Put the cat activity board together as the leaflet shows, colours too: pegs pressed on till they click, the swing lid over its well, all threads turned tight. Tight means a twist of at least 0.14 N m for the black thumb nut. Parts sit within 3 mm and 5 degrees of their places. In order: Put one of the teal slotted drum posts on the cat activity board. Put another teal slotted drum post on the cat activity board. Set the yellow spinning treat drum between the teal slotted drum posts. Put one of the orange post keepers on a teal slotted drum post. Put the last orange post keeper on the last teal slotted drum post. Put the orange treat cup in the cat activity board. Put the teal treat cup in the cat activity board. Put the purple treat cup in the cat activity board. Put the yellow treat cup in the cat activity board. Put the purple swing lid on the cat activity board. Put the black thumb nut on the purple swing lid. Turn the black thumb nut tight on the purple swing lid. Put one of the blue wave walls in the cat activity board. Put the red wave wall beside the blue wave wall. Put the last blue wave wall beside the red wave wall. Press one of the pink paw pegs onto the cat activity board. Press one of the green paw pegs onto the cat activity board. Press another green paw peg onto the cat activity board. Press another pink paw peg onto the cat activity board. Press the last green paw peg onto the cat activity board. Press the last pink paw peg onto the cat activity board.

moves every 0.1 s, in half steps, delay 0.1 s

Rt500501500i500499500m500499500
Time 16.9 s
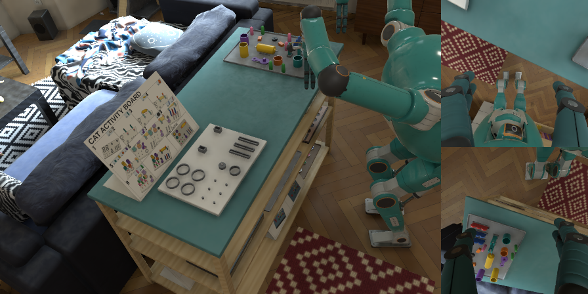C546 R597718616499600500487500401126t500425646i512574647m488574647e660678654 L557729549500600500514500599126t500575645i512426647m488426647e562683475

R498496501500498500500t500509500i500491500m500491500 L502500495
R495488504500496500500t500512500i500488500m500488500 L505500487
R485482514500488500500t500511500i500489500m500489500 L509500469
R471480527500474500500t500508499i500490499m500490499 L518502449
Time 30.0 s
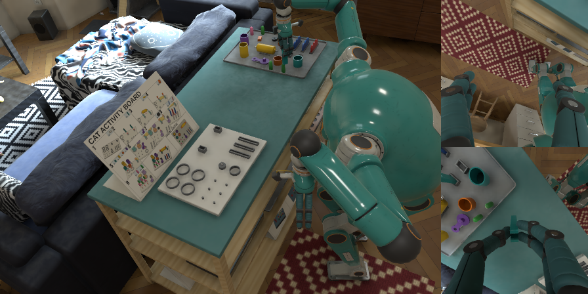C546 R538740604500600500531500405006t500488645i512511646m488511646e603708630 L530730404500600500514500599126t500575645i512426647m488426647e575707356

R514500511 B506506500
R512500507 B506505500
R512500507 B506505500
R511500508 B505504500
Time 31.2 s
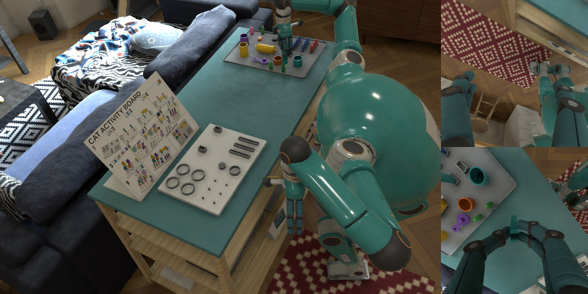C546 R538740604500600500531500405006t500488645i512511646m488511646e603711626 L524730400500600500514500599126t500575645i512426647m488426647e568707352

hold
hold
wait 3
R499502498
R496504497
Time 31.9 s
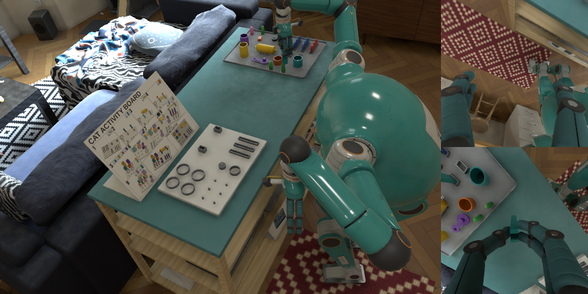C546 R538740604500600500531500405006t500488645i512511646m488511646e603711626 L524730400500600500514500599126t500575645i512426647m488426647e568707352

R496504497e492506502
R496504495500502500500e490508503
R495506494e490508503
R493508495e488510503
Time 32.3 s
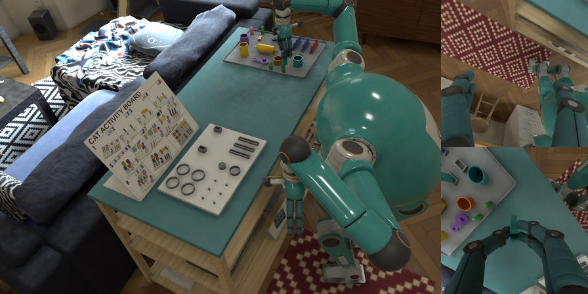C546 R538741604500600500531500405006t500488645i512511646m488511646e602712626 L524730400500600500514500599126t500575645i512426647m488426647e568707352

R492510493500502500500e487512504
R489510492e484510503
R488510488e482512504
R487510486500502500500e480514505
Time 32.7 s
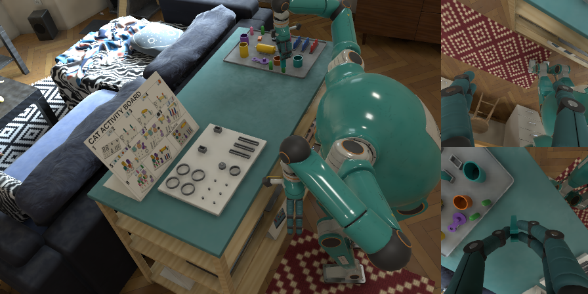C546 R536743602501600500530500405006t500488645i512511646m488511646e599714627 L524730400500600500514500599126t500575645i512426647m488426647e568707352

R487510486e479510503
R484510485e478512504
R483510484500502500500e475510503
R482508482e475508503
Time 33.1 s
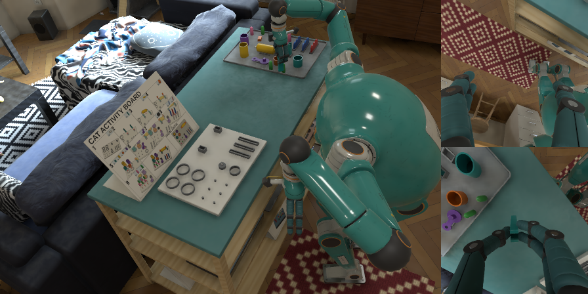C546 R533745599501600500529499404006t500488645i512511646m488511646e594717628 L524730400500600500514500599126t500575645i512426647m488426647e568707352

R482508482e472508502
R480508481e470506501
R479506479501502502500e471502501
R479504479e473498500
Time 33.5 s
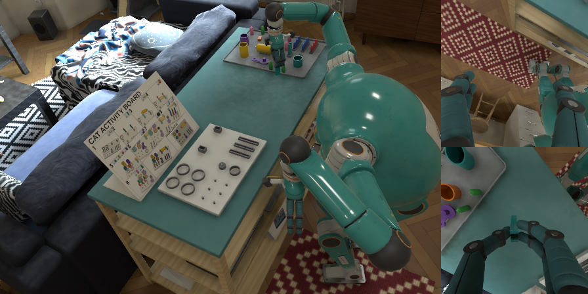C546 R528747594501600500528500404006t500488645i512511646m488511646e587718628 L524730400500600500514500599126t500575645i512426647m488426647e568707352

R481504478498502501500e472496498
R480502476e470498499
R481500478e470498499
R481498478500502500500e474488497
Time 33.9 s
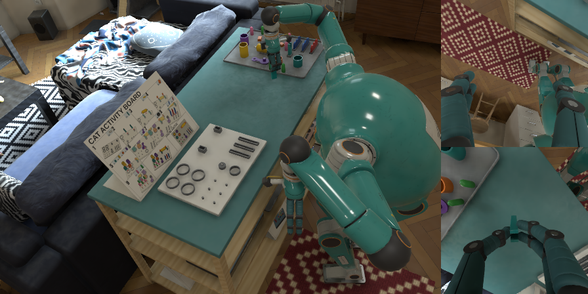C546 R524748590500600499527499404006t500488645i512511646m488511646e582718628 L524730400500600500514500599126t500575645i512426647m488426647e568707352

R481498480e476486496
R482498482e476490496
R483496484501502502500e478488495
R485494483e483486497
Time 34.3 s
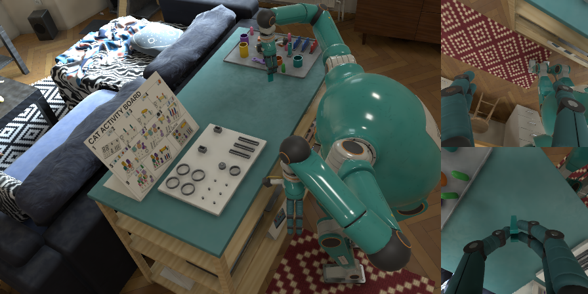C546 R520747586500600499526499403006t500488645i512511646m488511646e576715627 L524730400500600500514500599126t500575645i512426647m488426647e568707352

R488494484498502501500e485488496
R489494487498504501500e483496497
R490494489e477506498
R488494490500502500500e467512496
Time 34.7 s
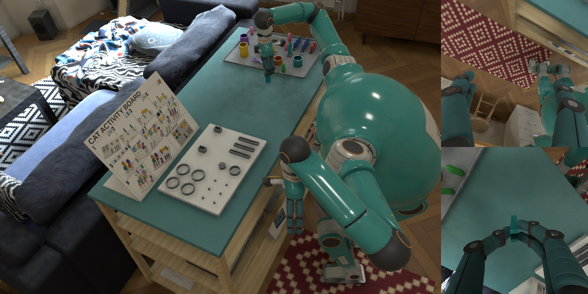C546 R517746582500600499524500403006t500488645i512511646m488511646e573712626 L524730400500600500514500599126t500575645i512426647m488426647e568707352

R487492486500504500500e463520498
R486488485500506500500e460516495
R486486485500506500500e463506493
R487484486500508500500e472496493
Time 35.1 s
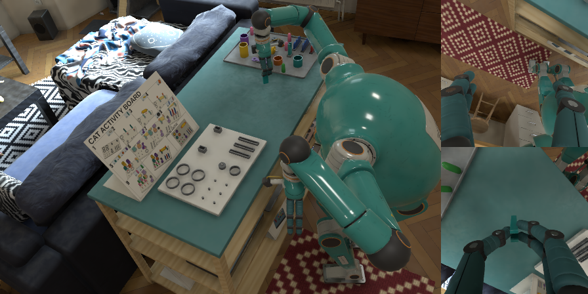C546 R515744580500600500521500402006t500488645i512511646m488511646e565716626 L524730400500600500514500599126t500575645i512426647m488426647e568708352

R489484487500508500500e483482493
R491486491500508500500e493478495
R494486492500508500500e497474495
R495488494500506500500e500476496
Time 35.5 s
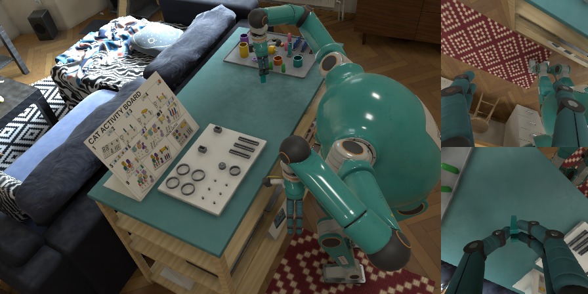C546 R512741577500600500515500401006t500488645i512511646m488511646e561713625 L524730400500600500514500599126t500575645i512426647m488426647e568707352

R496488495500506500500e497480495
R496488497500506500500e501484497
R496490497500506500500e504484498
R499492498500504500500e504486498
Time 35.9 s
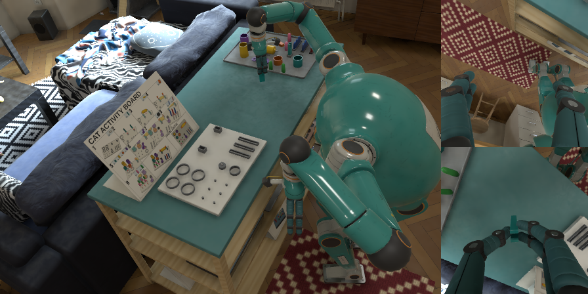C546 R511738576500600500511500401006t500488645i512511646m488511646e561709624 L524730400500600500514500599126t500575645i512426647m488426647e568707352

R499492498500504500500e504490500
R499494498500504500500e502492499
R499494498501504502500e502494499
Re504494500
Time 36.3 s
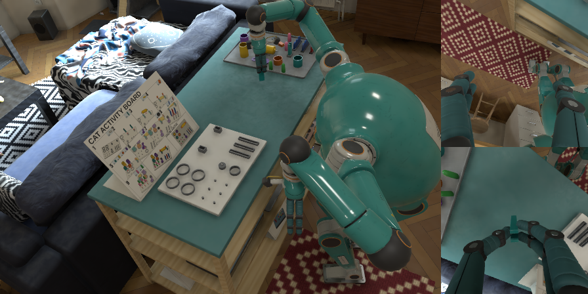C546 R511737575500600500507500400006t500488645i512511646m488511646e561706623 L524730400500600500514500599126t500575645i512426647m488426647e568707352

R500498500500502500500
R500498500
hold
hold
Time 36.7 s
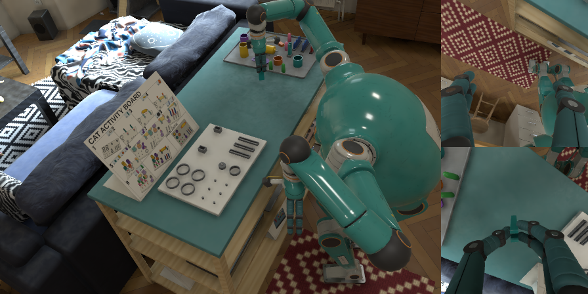C546 R511736575500600500506500400006t500488645i512511646m488511646e561705623 L524730400500600500514500599126t500575645i512426647m488426647e568707352

R496490497
R492482493500502500500
R479478479500506500500
R464480462500510500500e439496479
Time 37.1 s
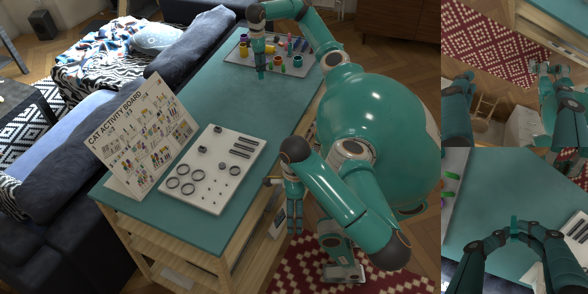C546 R510734575500600500505500400006t500488645i512511646m488511646e559705622 L524730400500600500514500599126t500575645i512426647m488426647e568707352

R444486440500514500500e425478465
R428492426500518500500e417470453
R420498417498520501500e418460442
R415500412498522501500e422462436
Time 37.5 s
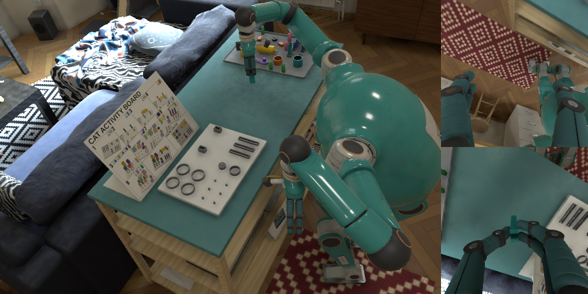C546 R499731563501600500495500400006t500488645i512511646m488511646e543702615 L524730400500600500514500599126t500575645i512426647m488426647e568707352

R414500410499522503500e419468424
R413500409499522503500e425470419
R413500409499524503500e429478412
R413500409499524503500e430490405
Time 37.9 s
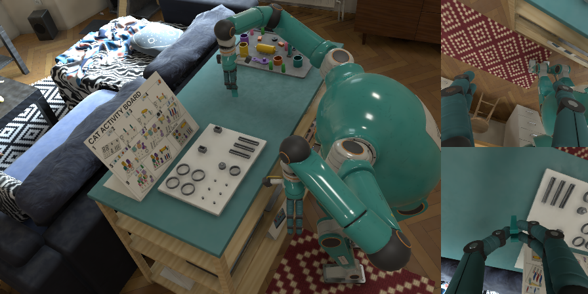C546 R480731544500600499479500402006t500488645i512511646m488511646e526694599 L524730400500600500514500599126t500575645i512426647m488426647e568707352

R414506410498522501500e436496400
R414510410498522501500
R417522411499522503500
R422534418499520503500
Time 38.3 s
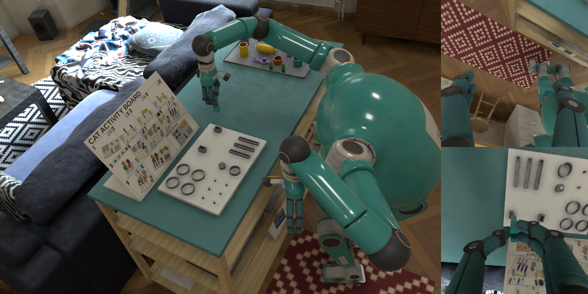C546 R462732524500600499462499407006t500488645i512511646m488511646e512693577 L524730400500600500514500599126t500575645i512426647m488426647e568707352

R436552433498516501500
R451564448498512501500
R467568469499508503500
R483564484499504503500e493526495
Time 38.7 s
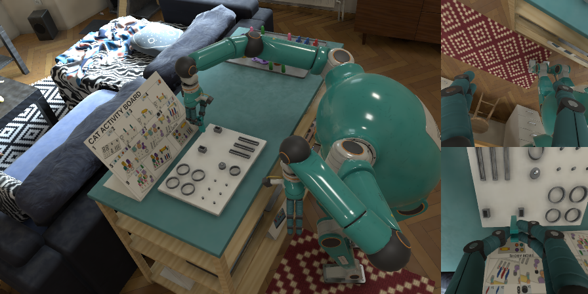C546 R448742509500600499451499413006t500488645i512511646m488511646e504699557 L524730400500600500514500599126t500575645i512426647m488426647e568707352

R495548494498502501500
R499528498
R500514500
hold
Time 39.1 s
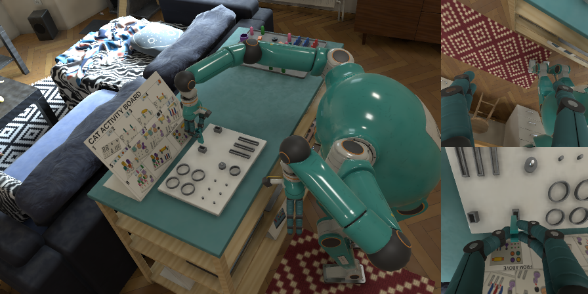C546 R446752507499600499449499414006t500488645i512511646m488511646e503703556 L524730400500600500514500599126t500575645i512426647m488426647e568707352

hold
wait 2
R500502500
R499508498
R498510496
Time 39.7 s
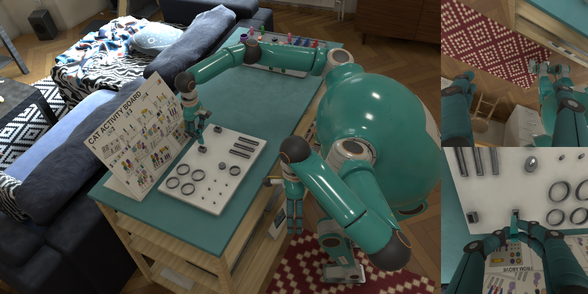C546 R446753507499600498449498414006t500488645i512511646m488511646e503703557 L524730400500600500514500599126t500575645i512426647m488426647e568707352

R500510496
R500510496498498501500
R498512496
R499510498
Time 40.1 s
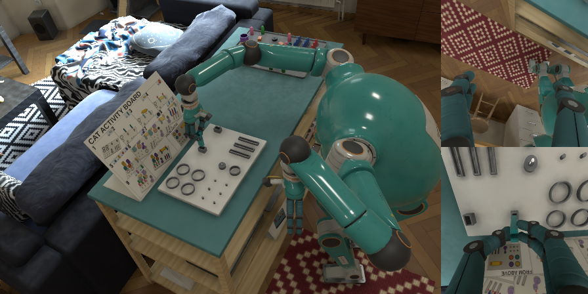C546 R446755506499600498450498414006t500488645i512511646m488511646e502705557 L524730400500600500514500599126t500575645i512426647m488426647e568707352

R499510498
R500512500
R500512500
R500510500
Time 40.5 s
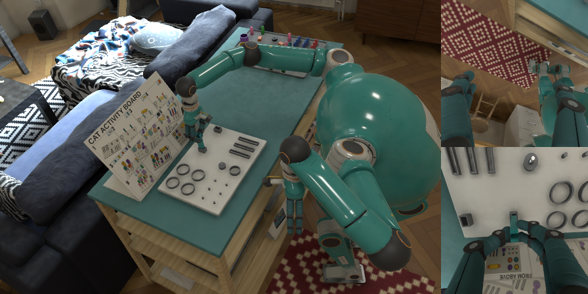C546 R446758506499600498450498414006t500488645i512511646m488511646e502706557 L524730400500600500514500599126t500575645i512426647m488426647e568707352

R500510500
R500512500
R500512500
R500510500
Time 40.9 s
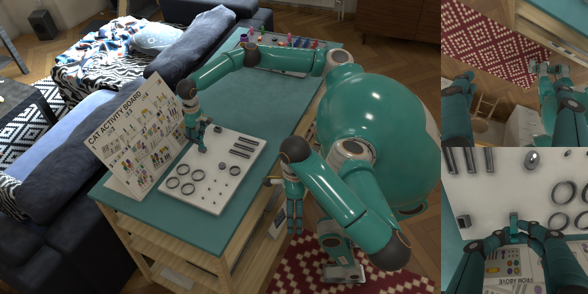C546 R446760506499600498450497414006t500488645i512511646m488511646e502707557 L524730400500600500514500599126t500575645i512426647m488426647e568707352

R500510500
R500510500
hold
hold
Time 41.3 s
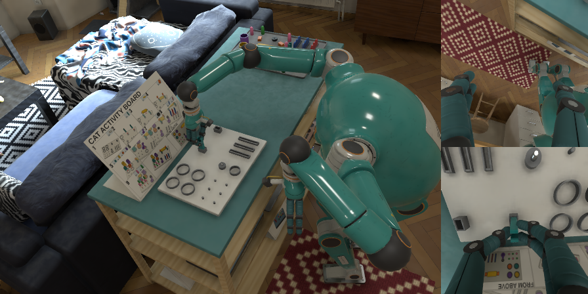C546 R446762506499600498450498414006t500488645i512511646m488511646e501709557 L524730400500600500514500599126t500575645i512426647m488426647e568707352

hold
R500500500t500509497i500492497m500492497
Rt500502499i500498499m500498499
Rt500499500i500501500m500501500
Rt500498500i500503500m500503500
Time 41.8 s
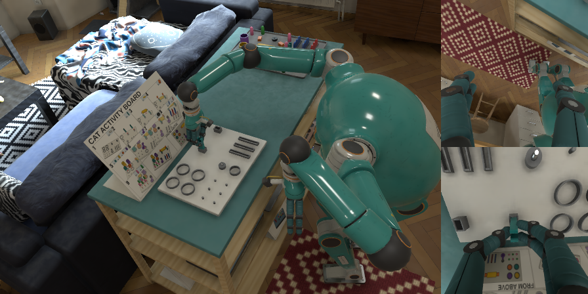C546 R446763506499600498450497414008t500487645i512512646m488512646e501709558 L524730400500600500514500599126t500575645i512426647m488426647e568707352

Rt500497500i500504500m500504500
R500498500t500495500i500505500m500505500
R500490500t500494500i500505500m500505500
R500480500i500504500m500504500
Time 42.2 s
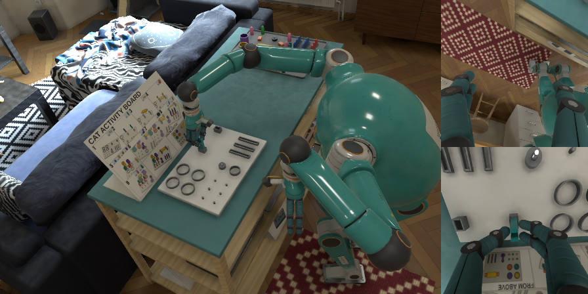C546 R446762506499600498450498414016t500483646i512516646m488516646e501709558 L524730400500600500514500599126t500575645i512426647m488426647e568707352

R500466500
R502456504
R511456517500504500500
R519464535502510499500e514474538
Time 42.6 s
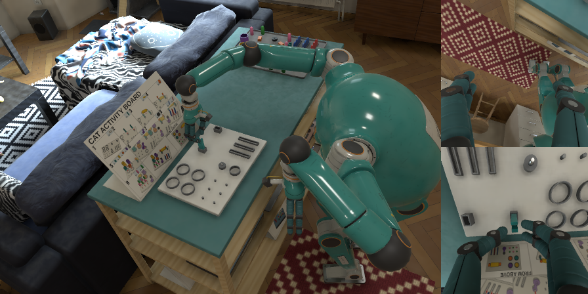C546 R446753507499600498449497414023t500480646i512519647m488519647e503704558 L524730400500600500514500599126t500575645i512426647m488426647e568707352

R533478559502518499500e519478566
R545488578500524500500e530482594
R553498596500528500500
R560498604500530500500
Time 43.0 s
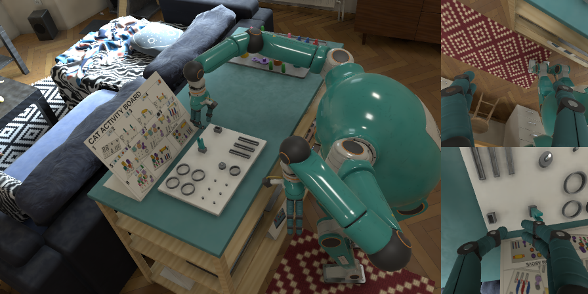C546 R454750521498600498438497422023t500480646i512519647m488519647e506701571 L524730400500600500514500599126t500575645i512426647m488426647e569707352

R563500607501530497500
R563500607501530497500
R565500606499532498500e576494592
R568502607499532498500e583492584
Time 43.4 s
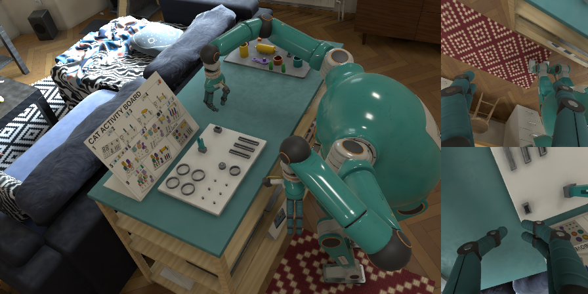C546 R467750544498600499422498438023t500480646i512519647m488519647e519701594 L524730400500600500514500599126t500575645i512426647m488426647e569707352

R567500605501530497500
R567500605501530497500
R568500603500532500500
R568500605500532500500
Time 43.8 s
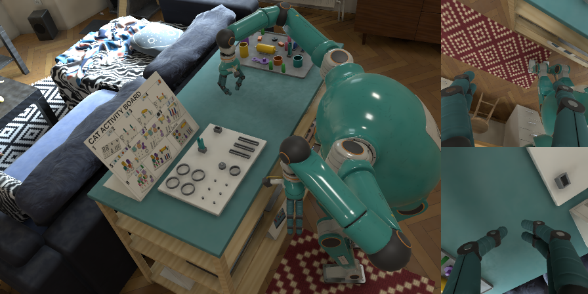C546 R482750567498600499409498458023t500480646i512519647m488519647e538700612 L524730400500600500514500599126t500575645i512426647m488426647e568707352

R570500604501532497500
R569500602501532497500
R569500602501530497500
R571500601500530500500
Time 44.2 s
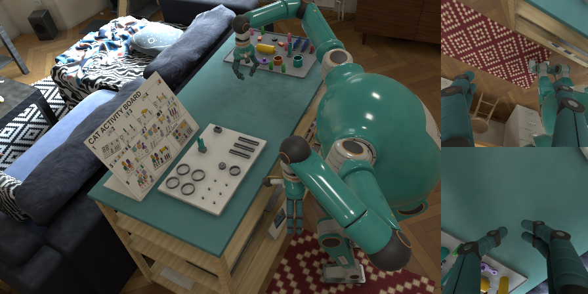C546 R497750589498600499402498481023t500480646i512519647m488519647e561702622 L524730400500600500514500599126t500575645i512426647m488426647e568707352

R573500600500532500500
R573500600501532497500
R572500598501530497500e588508497
R574500598500530500500e586514494
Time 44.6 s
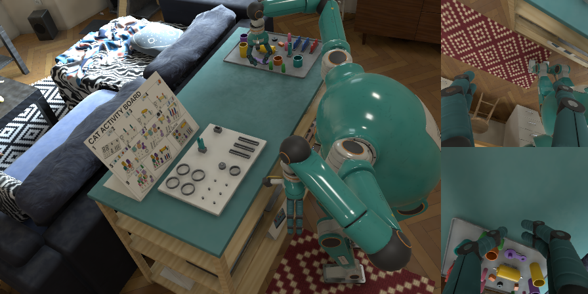C546 R513750611499600500400499504023t500480646i512519647m488519647e584702624 L524730400500600500514500599126t500575645i512426647m488426647e568707352

R575500599500532500500
R577502598499532498500
R576500597501532497500
R575500595502530499500
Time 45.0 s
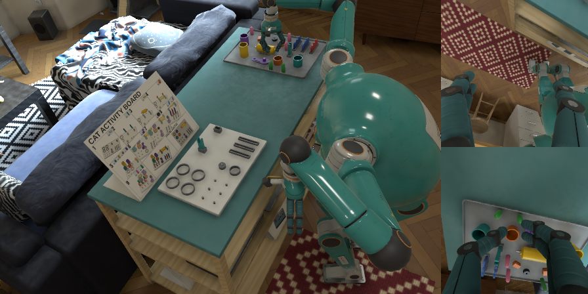C546 R529750632499600499404499528023t500480646i512519647m488519647e601704622 L524730400500600500514500599126t500575645i512426647m488426647e569707352

R573502591502530499500e544506485
R570504584500528500500e532508489
R557510568500522500500e526504490
R542518551502516499500e517502494
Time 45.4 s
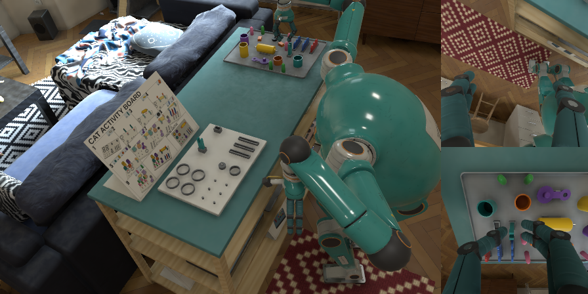C546 R545751652499600499412499548023t500480646i512519647m488519647e611705619 L524730400500600500514500599126t500575645i512426647m488426647e568708352

R524522531502510499500
R511520513
R504512503
R500504500
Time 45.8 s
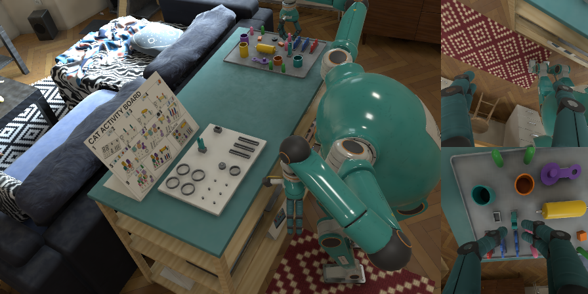C546 R550755657499600500415499553023t500480646i512519647m488519647e614706618 L524730400500600500514500599126t500575645i512426647m488426647e569707352

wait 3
R500502500
R500506500502498499500
R500520500
R500534500502498499500
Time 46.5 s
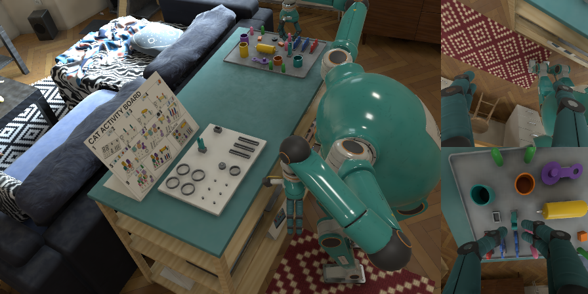C546 R550756657499600501415499552023t500480646i512519647m488519647e614706618 L524730400500600500514500599126t500575645i512426647m488426647e569707352

R500538500
R500536500
R502526499
R502516499
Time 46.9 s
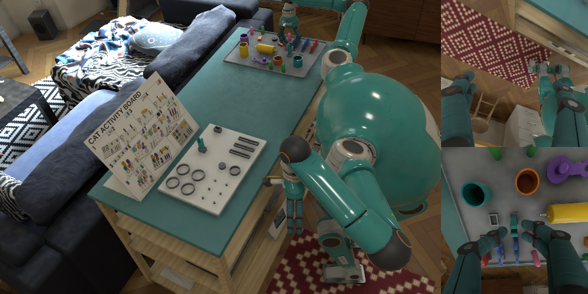C546 R550764657500600501414499551023t500480646i512519647m488519647e614706618 L524730400500600500514500599126t500575645i512426647m488426647e569707352

R500508500
hold
R500502500
hold
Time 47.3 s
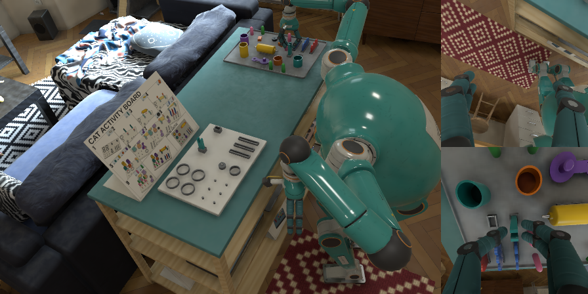C546 R550766657500600501414499551023t500480646i512519647m488519647e614706618 L524730400500600500514500599126t500575645i512426647m488426647e569707352

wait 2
R500500500499498498500t500505500i500495500m500495500
hold
R500500500500498500500t500505500
R502500499t500505500i500495500m500495500
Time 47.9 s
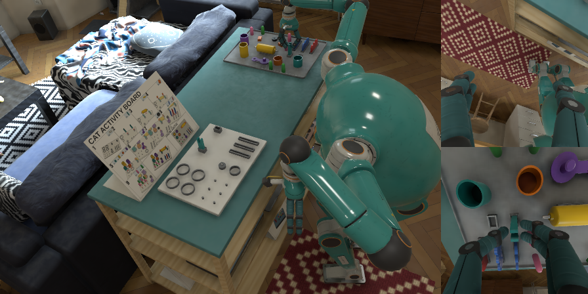C546 R550766657500600501414500551017t500483646i512516647m488516647e614706618 L524730400500600500514500599126t500575645i512426647m488426647e569707352

Rt500505500i500495500m500495500
Rt500505500i500495500m500495500
Rt500501500i500499500m500499500
Rt500506497i500496498m500496498
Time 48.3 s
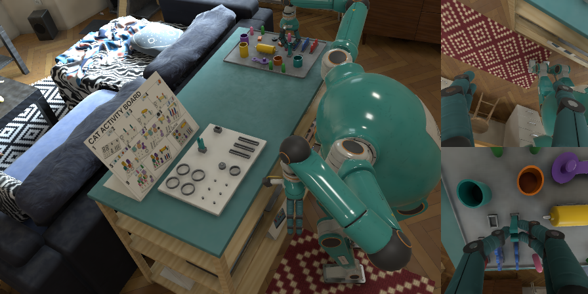C546 R550766657500600501414499550009t500487646i512512647m488512647e614706618 L524730400500600500514500599126t500575645i512426647m488426647e569707352

R498492501t500512494i500492496m500491496
R498484501500502500500t500516492i500489495m500488495
R498474501t500514493e498504501
R500464500t500514494i500489496m500488495
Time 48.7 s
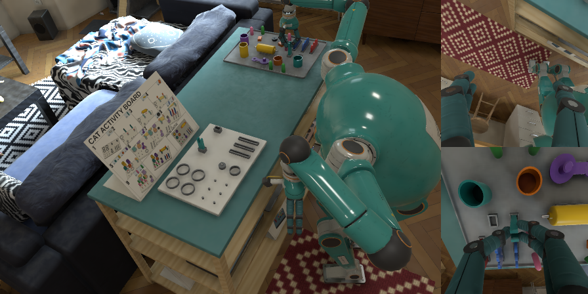C546 R550764657500600501414499551006t500488645i512511646m488512647e614706618 L524730400500600500514500599126t500575645i512426647m488426647e569707352

R495454494500498500500
R488446484500494500500
R471448467500488500500
R455456448500480500500
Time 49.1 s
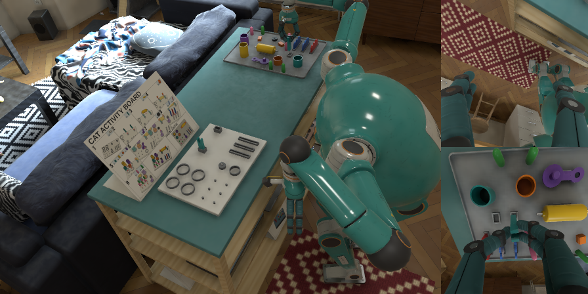C546 R548754656500600501413499549006t500489645i512511646m488512647e613705618 L524730400500600500514500599126t500575645i512426647m488426647e568707352

R440468427500472500500e470498512
R429478414500468500500e461502517
R425486410500464500500e452498516
R426494407498464501500e445496515
